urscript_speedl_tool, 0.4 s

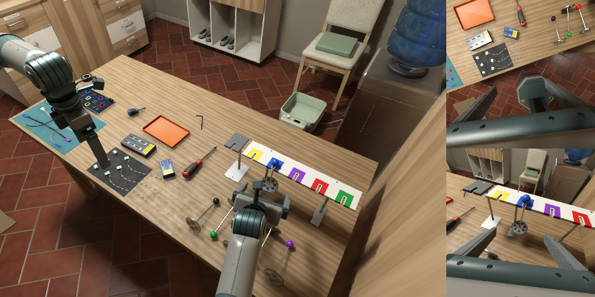R 137 762 476, 30 60 74, 93 0 -37, 128. L -375 591 510, 0 100 0, 70 0 -72, 128. Camera 923, 0 75 66, 100 0 0

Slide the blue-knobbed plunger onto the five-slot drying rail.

halt
